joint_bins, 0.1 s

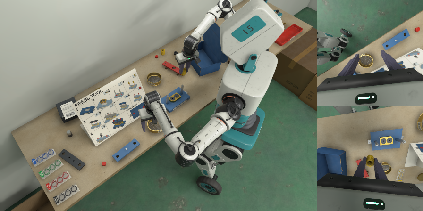R joints 117 20 -106 107 -74 82 -61, 409 -60 993, 11 -9 -99, 59 80 0, 29. L joints 121 78 -112 115 99 -94 -9, 380 380 978, 1 0 -100, 71 71 1, 86. Torso joints 350. Base. Camera 19 979 2172, 28 -51 -82, -87 -48 0

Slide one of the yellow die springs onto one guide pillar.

125 119 128 127 126 125 136 38 128 128 128 128 128 128 128 171 128 128 128 128
